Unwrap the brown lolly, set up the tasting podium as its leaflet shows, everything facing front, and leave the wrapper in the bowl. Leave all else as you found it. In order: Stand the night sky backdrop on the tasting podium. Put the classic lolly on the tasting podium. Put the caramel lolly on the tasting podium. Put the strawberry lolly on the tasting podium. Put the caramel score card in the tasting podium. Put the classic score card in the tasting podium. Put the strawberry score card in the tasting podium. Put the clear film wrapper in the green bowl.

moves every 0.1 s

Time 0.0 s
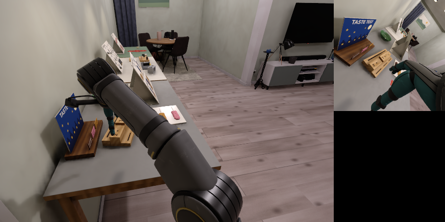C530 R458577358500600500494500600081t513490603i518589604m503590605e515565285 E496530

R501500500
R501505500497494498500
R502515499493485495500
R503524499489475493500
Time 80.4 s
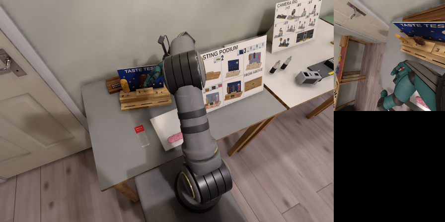C556 R480615357456505410450581530029t513511591i513567591m505537562e509565317 E477555

R501499499501499500500
R504499497507491503500
R507498495515481507500
R508498493520473511500
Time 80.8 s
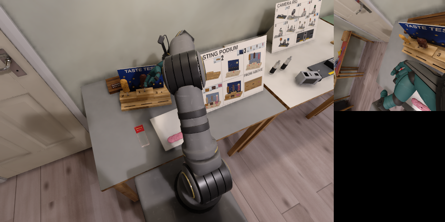C556 R482615355468513406442575531029t513511591i513567591m505537562e509565317 E477555

R509498492521470513500
R509498491520468514500
R509499491519468514500
R508499491518467514500
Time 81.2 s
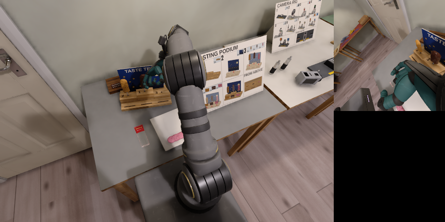C556 R486616353496531405423560523029t513511591i513567591m505537562e509565317 E477555

R509499491517467514500
R509500490517466514500
R510503490516466514500
R510511489514465514500
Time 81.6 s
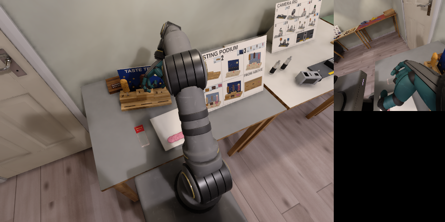C556 R490617349528554420409541497029t513511591i513567591m505537562e509563315 E477555

R510518488512465514500
R510524488511464513500
R511527487510464513500e494495491
R512528487509463512500
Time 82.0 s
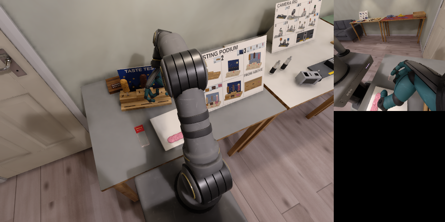C556 R495626346547569445412530463029t513511591i513567591m505537562e508561312 E477555

R513529487508463512500
R512529488506462512500
R513529488504462512500
R513530488502462512500
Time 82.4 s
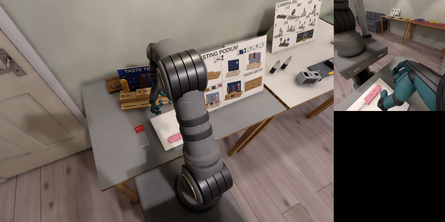C556 R499636342555579473433522429029t513511591i513567591m505537562e507559309 E477555

R514529487501462511500
R514530487500462511500
R514530488499462510500
R514530488497462510500
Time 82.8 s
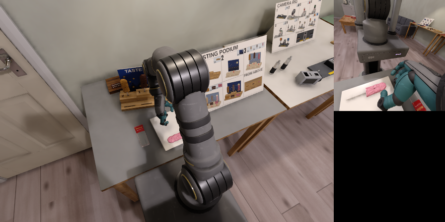C556 R504647339551586497469515406029t513511591i513567591m505537562e507558307 E477555

R514530489495462509500
R515530489493462508500
R515531489492462507500
R515531489491463506500
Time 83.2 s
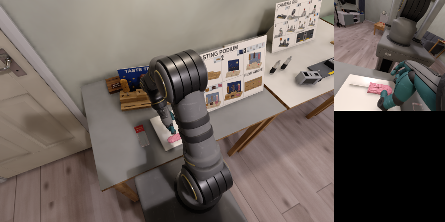C556 R508658335540591511513506401029t513511591i513567591m505537562e506558307 E477555

R513532490492467506500
R510533493494474504500e489509507
R507533496496483503500
R504529498498491502500
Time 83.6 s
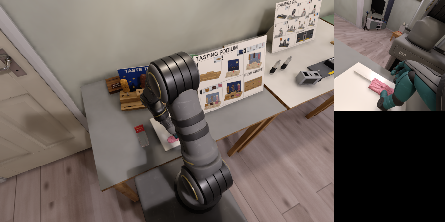C556 R511670333532594515541500409029t513511591i513567591m505537562e503561310 E477555

R502522499
R501512500
hold
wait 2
R500501500
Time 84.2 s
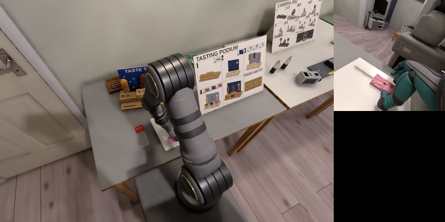C556 R512674333531594515542500409029t513511591i513567591m505537562e501564312 E477555

R500503501
R500505501
R499506502
R499506502
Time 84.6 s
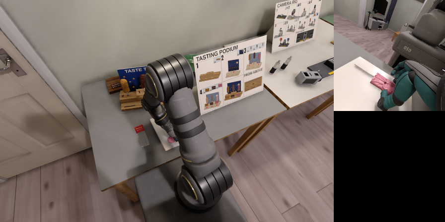C556 R512676333531594515542500409029t513511591i513567591m505537562e501565313 E477555

R500506501
R500506500
R501505500
R500505500
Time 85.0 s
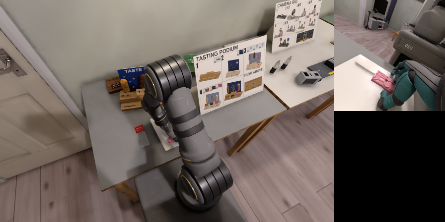C556 R511678333531594515542500409029t513511591i513567591m505537562e500566315 E477555

R501505500
R500506500
R500506501
R500505501
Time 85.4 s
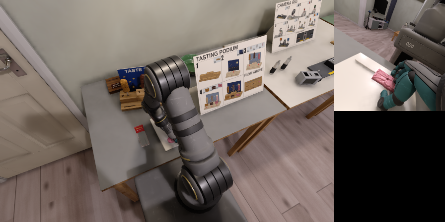C556 R511680333531594515542500409029t513511590i513567591m505537562e499568316 E477555

R500500500
R501499500
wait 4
R500500501t500501500i500499500
Rt501505500i501495500
